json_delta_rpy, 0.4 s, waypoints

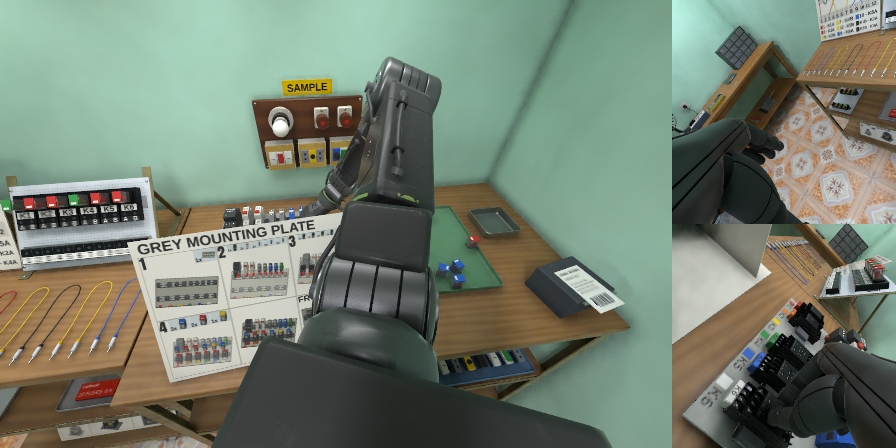R 277 -584 856, 0 -1 -100, 93 38 0, 0, tips 11 34 105, 14 43 105, 5 36 57, -8 35 51, -18 34 45. L 505 260 1160, 0 0 -100, -100 0 0, 81, tips 13 10 103, 18 -89 104, 3 -90 105, -11 -90 102, -24 -88 86. Base. Head -75 43. Camera 71 -77 1404, 19 -71 -68, -97 -26 0

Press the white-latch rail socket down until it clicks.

{"right": {"position": {"x": 1.1, "y": -1.5, "z": -1.1}, "rotation": {"roll": 0.3, "pitch": -0.1, "yaw": 0.0}, "thumb": {"thumb_x": 1.5, "thumb_y": 9.2, "thumb_z": -2.6}, "index": {"index_x": 1.3, "index_y": -8.7, "index_z": -3.0}, "middle": {"middle_x": 0.0, "middle_y": 0.0, "middle_z": -2.0}, "ring": {"ring_x": 0.0, "ring_y": 1.0, "ring_z": -2.0}, "little": {"little_x": 0.0, "little_y": 1.0, "little_z": -1.0}}, "left": {"position": {"x": 1.7, "y": -3.4, "z": 0.5}, "rotation": {"roll": 0.1, "pitch": 0.1, "yaw": 0.0}}}
